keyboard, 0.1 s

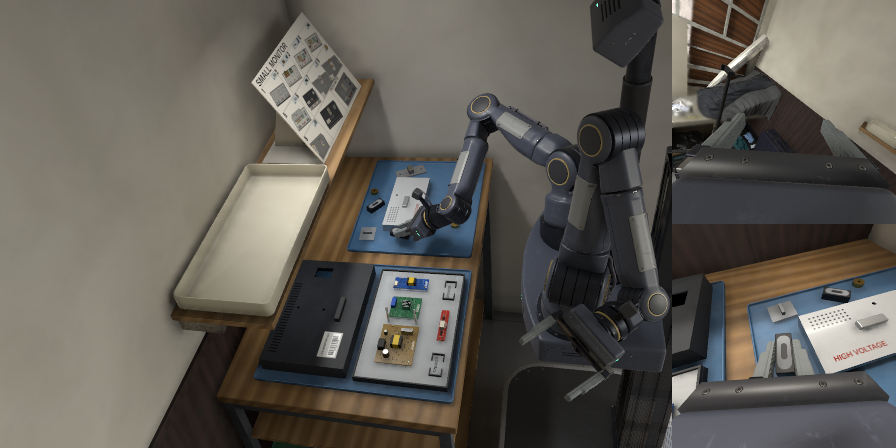R -36 1315 1469, -72 58 39, 48 0 88, 24. L 207 998 706, -87 7 -48, -47 -35 81, 110. Base. Camera 1370, -11 65 76, 98 17 0

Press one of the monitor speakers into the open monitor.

R> x23
